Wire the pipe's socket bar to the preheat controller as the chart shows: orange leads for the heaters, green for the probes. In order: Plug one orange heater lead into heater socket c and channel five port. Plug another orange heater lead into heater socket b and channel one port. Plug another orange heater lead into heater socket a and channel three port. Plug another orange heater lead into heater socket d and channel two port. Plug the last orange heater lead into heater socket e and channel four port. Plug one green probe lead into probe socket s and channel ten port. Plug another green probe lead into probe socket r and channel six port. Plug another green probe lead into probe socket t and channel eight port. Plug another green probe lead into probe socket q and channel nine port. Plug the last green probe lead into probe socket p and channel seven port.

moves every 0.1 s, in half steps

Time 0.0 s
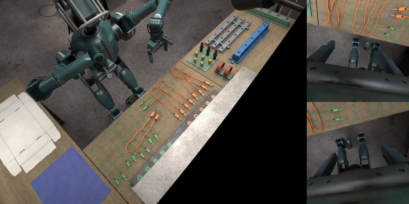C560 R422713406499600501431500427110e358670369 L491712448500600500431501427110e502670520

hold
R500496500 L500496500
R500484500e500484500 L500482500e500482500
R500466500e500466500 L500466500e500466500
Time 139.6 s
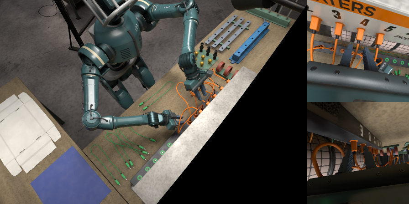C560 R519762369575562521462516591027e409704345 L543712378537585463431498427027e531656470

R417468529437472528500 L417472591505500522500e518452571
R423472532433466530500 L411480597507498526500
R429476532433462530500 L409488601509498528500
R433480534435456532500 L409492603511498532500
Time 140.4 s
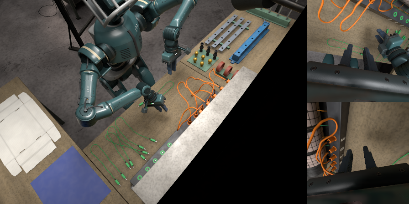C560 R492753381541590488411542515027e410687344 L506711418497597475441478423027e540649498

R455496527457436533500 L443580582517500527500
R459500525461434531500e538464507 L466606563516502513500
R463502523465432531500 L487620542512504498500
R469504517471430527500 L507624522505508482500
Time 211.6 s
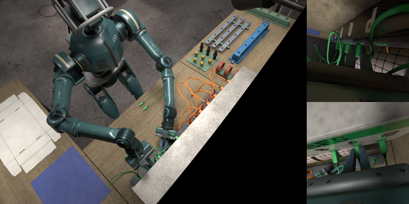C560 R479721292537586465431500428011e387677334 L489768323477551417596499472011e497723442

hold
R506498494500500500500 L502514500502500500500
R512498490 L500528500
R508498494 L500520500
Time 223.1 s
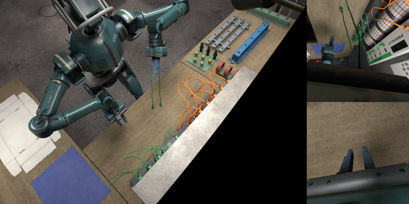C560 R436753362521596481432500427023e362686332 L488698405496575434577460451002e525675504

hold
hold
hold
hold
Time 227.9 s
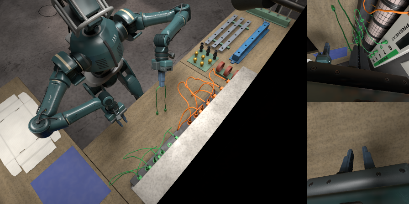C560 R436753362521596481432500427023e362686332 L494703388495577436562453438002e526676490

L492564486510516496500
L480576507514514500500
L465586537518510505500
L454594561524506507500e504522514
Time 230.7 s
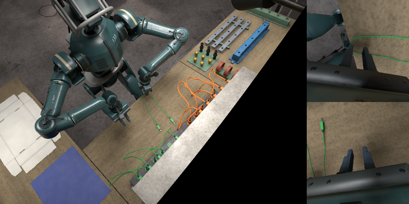C560 R441756364521595478429500430023e368688332 L466774425494600502534504406024e523701472

R571532526490516494500 L586486453485570471500e506452494
R579538533488518494500 L592484449485576469500e506448498
R585540535488520492500 L592484445485578467500e506454504
R585540535488520490500 L592486445485580463500
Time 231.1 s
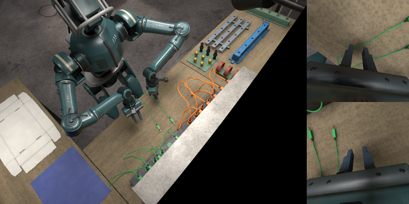C560 R458764371522592467419498441023e393693335 L485771414515598489479493402024e524691472

R579536533490518490500 L590488449485576461500
R573532530492516492500 L588488451485572461500
R561526524492512494500 L575492458487562464500
R549522520494510494500 L561494466489550470500e502482512
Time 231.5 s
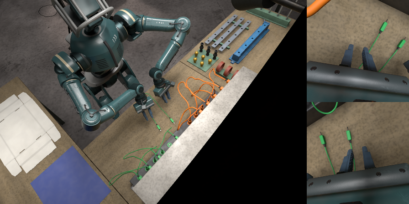C560 R471769376523589460414499449023e410700344 L501769406529592472438495421024e525686475

R534516513496506494500 L543496475493534478500
R520510509498504496500 L527496483495522484500
R510504502 L512498492
hold
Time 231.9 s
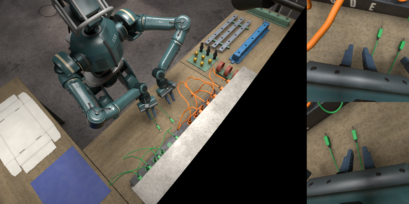C560 R476772378524587457412500453023e415702347 L507769402534587463425501434024e526684477

L502500498500500500500
R500500502
L500500500
hold
hold
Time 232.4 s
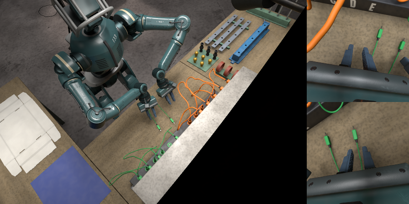C560 R476772378524587457412501452023e415702347 L507769402534587463425501434024e526684477

hold
hold
L498498500
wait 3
R511508482498498500500
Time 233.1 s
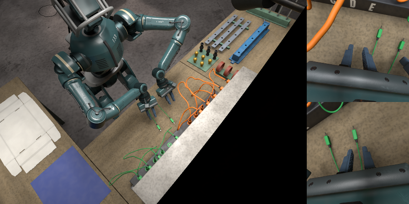C560 R476772378524587457412501452023e415702347 L507768402534587463425501434024e526684477

R521516465498496500500
R528528453
R530536453500496500500
R523540461
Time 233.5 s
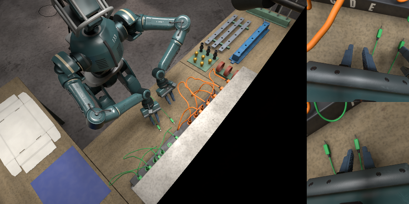C560 R481777370525587457413500450023e414703347 L507768402534587463425501434024e526684477

R517538475
R508528488500498500500
R504518496500498500477
R500510498
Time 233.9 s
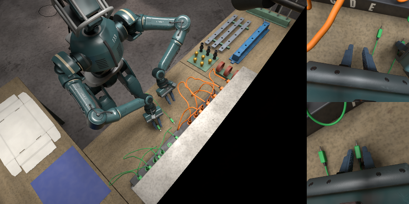C560 R483783366525587457414500449020e414706348 L507768402534587463425501434024e526684477

hold
hold
R500500500 L500502498
R498488502 L492502490500502500500
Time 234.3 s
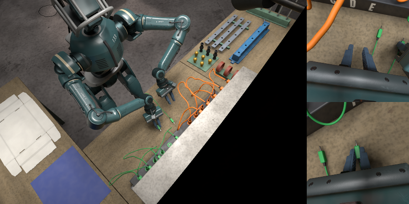C560 R483784367525587457414500449011e414706348 L507768402534587463425501434024e525684477

R496470502502500496500 L481502479500506500500
R492448500511500482500 L467506459500510500500
R488440496519500469500 L460510445500512500500
R488450492525500459500 L466510437500512500500
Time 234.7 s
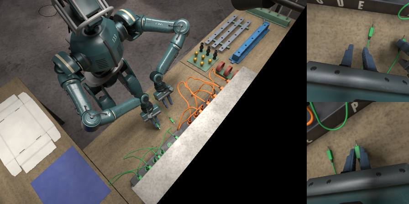C560 R482775366535586463415513449011e407702342 L502770395531587461421501439024e523686469

R490470490525500457500 L482510441500512500500
R492484494519500465500 L499508456
R494490496513500476500 L507506474
R498496498506500488500 L506502488
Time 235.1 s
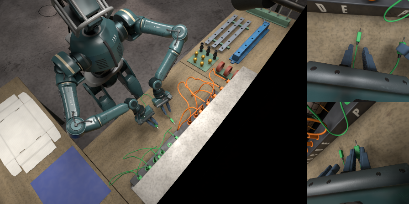C560 R480770365556579475421541454011e391704336 L500771385529587460418501443024e521687461

hold
hold
hold
hold
L508510490
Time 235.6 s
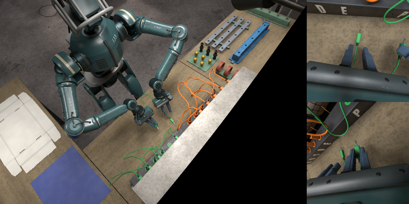C560 R480770365557578476422543454011e390704336 L501771385529587459418501443024e521687461

L517520477500498500500
L521532469
L521538469500498500500
L517540477
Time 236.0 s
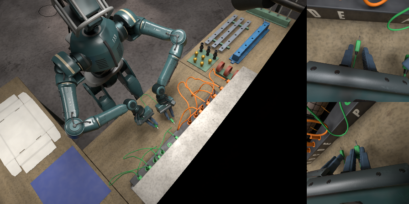C560 R480770365557579476422543454011e390704336 L505778379530587460419501442024e519691458

L511536484
L504526492
L502516498500500498476
hold
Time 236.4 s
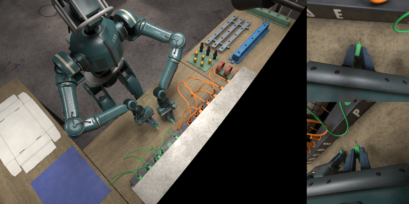C560 R480770365557578476422543454011e390704336 L506783377530586460418502442013e517695456

hold
hold
R498500502
R484496511502500502500 L498488504500498502500
R465492523504498506500 L490474508
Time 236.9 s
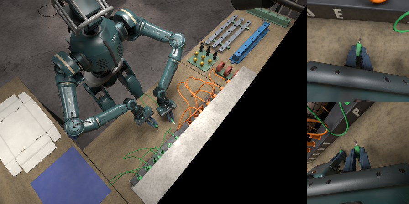C560 R479770366557579476422543454011e389704336 L506782377530587460419502442011e518695456

R437478538512496514500 L467456515498496510500
R414464549521494525500 L445450522495492520500
R402448551533490537500 L433454520491482540500e517484533
R400432549541486545500 L432464512490474558500
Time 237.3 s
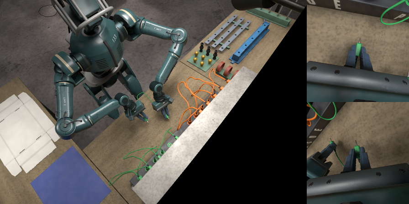C560 R465764373547587487418537456011e382697333 L498774381523588459422492438011e520691461

R407412539545484545500 L442468502492468570500
R417394529543484539500 L452470494494466572500
R436380514535486525500 L460472487496464572500
R454372501526488511500 L467472481498462572500
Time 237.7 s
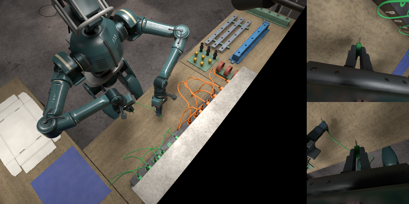C560 R446742380518596520414525455011e370685332 L485767380486588454457453423011e523694469

R481372479514490496500 L473474475502458568500
R503374458502492488500e468456507 L479478471506456566500
R530388437491494480500 L485482465508452562500
R553406422481496475500 L493484462508448558500
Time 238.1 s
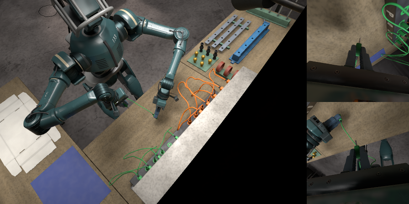C560 R444719374522594525418531452011e363677333 L481763375464578448502445416011e523702472

R571426408475496477500 L497488456510444556500
R581446401471496479500 L504492450510442552500
R591466397469496483500e550482502 L512496444508440550500e491510482
R593482397466496485500e554486502 L518498441506438546500
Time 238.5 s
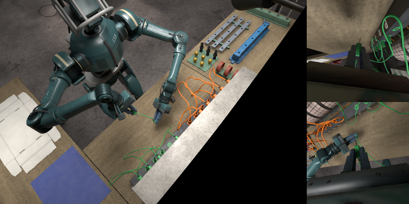C560 R462705352537593507426534442011e370673333 L481761364460564435560464428011e521706470

R597496395464494489500e564490504 L526502433504436548500
R595510397462494493500e570496506 L532504425503436546500e481516463
R593528401462496497500e576500510 L545506419501446540500e473536461
R591542407462496501500 L553506414499458534500
